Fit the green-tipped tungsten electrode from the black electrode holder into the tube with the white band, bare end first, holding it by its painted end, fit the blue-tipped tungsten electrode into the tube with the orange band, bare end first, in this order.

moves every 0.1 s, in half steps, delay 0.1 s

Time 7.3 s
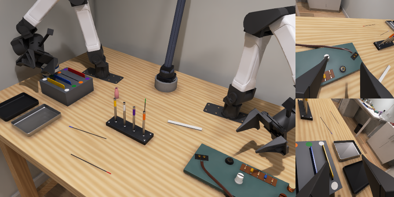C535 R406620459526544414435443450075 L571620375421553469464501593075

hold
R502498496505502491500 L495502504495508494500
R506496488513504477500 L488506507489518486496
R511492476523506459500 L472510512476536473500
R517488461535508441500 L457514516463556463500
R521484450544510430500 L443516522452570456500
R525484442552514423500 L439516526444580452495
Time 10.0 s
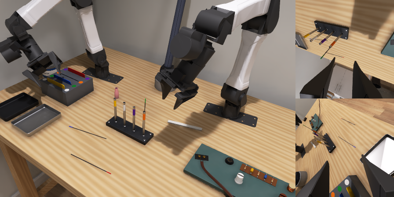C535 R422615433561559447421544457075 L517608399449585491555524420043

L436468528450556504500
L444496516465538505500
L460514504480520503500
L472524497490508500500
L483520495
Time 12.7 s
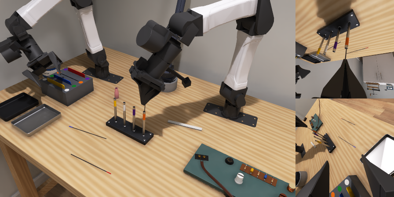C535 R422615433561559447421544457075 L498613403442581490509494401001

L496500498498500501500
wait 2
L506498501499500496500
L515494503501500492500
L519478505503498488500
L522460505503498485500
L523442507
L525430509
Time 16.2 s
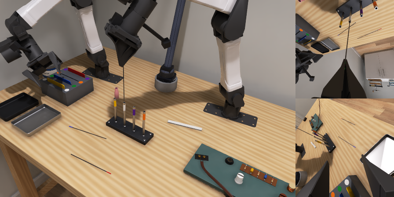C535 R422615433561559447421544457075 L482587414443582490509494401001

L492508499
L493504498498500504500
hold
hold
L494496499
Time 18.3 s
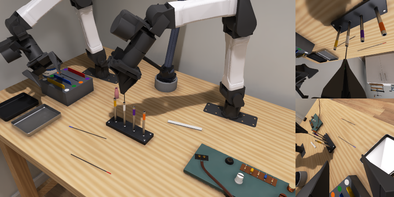C535 R422615433561559447421544457075 L482612414443581491508495400001

L496510498500502503500
hold
L496506498
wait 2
L497506500498502501516
hold
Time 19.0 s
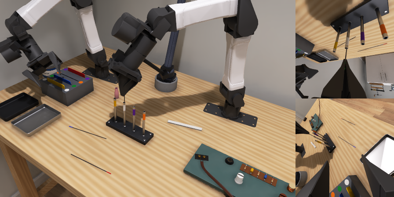C535 R422615433561559447421544457075 L482613414442581491508495400001

hold
hold
R502508499502496506497 L502494499500502500503
R502518493500488516500 L515490503500502497500
R509532483498474530492 L531478506502500493507
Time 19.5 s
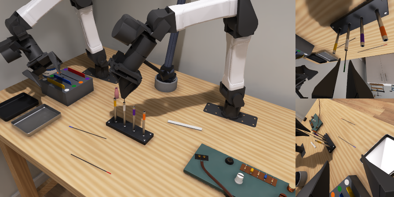C535 R422615433561559447421544457072 L482614414442581491508495400020

R519548469496460544500 L546464510504500492500
R532564457495446555489 L562456502508494491503
R545576447494436563500 L580458485513486490500
R552582441495430568489 L601468466520474487500
R556586435493428569500 L621478450525464483500
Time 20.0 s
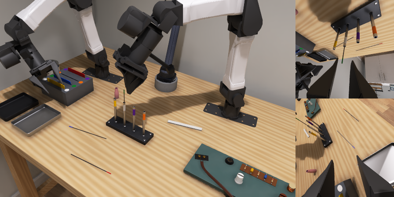C535 R428621428560569460426529439053 L488607414443582491510496401030

R556588432492430567490 L638482442529456482500
R553588435491434563500 L653484442532450482500
R546584443491444553496 L661484452533448484500
R534576455492458542500 L659482463533448487500
R520564471494472528500 L638482478530454489500
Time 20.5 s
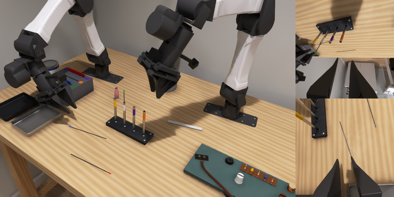C535 R441634417548585479450507414028 L508603401450585487534505406030

R508546484498484517500 L604486486523464494500
R499530493 L569490497518476496500
R498518497499496506500 L538494503
hold
hold
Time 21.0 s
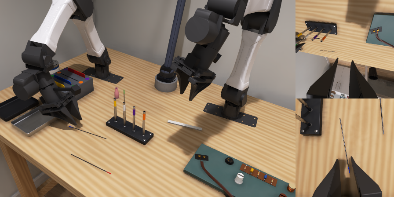C535 R446643413539591485463500407028 L530599394457589485558514420030

hold
hold
hold
R496508495497498500497
R495510491498498497491
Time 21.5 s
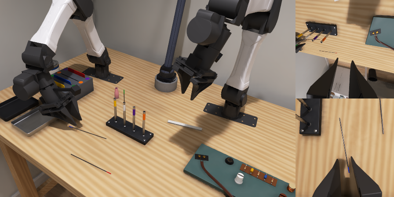C535 R446643413539591484463500407028 L530599394458589486559515421030

R496520488496498495500
R494526487498498494497
R497528490
R498528491
R501522494498498497500
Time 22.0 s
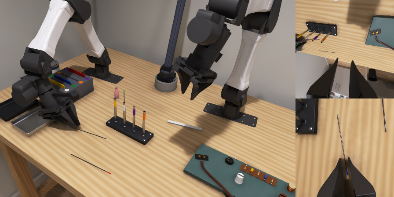C535 R445647412541590486463502407016 L530599394458589486559515421030

R503516498
hold
hold
hold
R499504498499498498484
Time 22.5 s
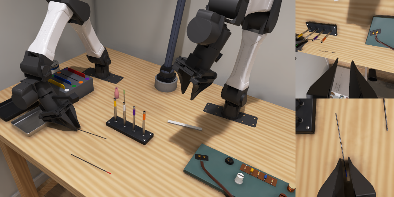C535 R445649412542590485463502407016 L530599394458589486559515421030

hold
R501504502500498500500
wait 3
R501494507503498500500
R502480509504496502500
R503464508502490506500
